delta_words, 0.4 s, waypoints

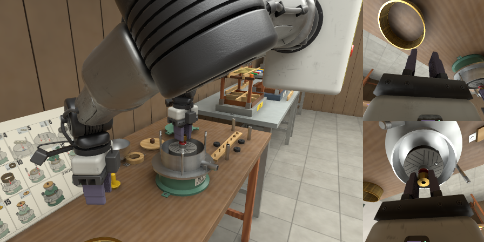R 7 327 766, 0 100 0, 74 0 67, 24. L -173 316 428, 0 100 0, 1 0 100, 30. Base. Camera 505, 0 34 94, 100 -1 0

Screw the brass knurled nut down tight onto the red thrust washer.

R right 2 down 1 away 1 cw 55 close 24 L right 0 tipaway 0 B500500500
